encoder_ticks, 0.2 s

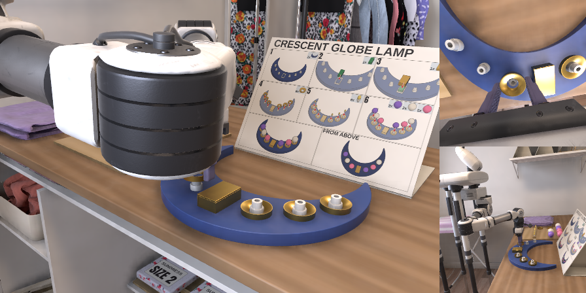R joints 93 85 -90 139 -93 93 45, 532 -125 61, 0 0 -100, 3 -100 0, 51. Torso joints 614. Base. Camera 72 -578 337, 71 61 -34, 66 -75 1
3103,3019,1022,3631,986,3112,2557,51,614,0,0,2048

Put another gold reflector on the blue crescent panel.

3106,3012,1001,3631,966,3103,2555,41,613,0,0,2048
